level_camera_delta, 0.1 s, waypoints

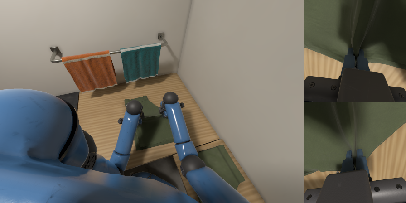R 81 694 429, -5 98 18, -29 -19 94, 9. L -98 695 374, -6 98 18, 29 19 -94, 8. Base. Head 25 52. Camera 1405, 0 79 62, 100 0 0

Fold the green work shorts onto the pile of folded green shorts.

R500490500503500501496 L500489499503500500497 E500500
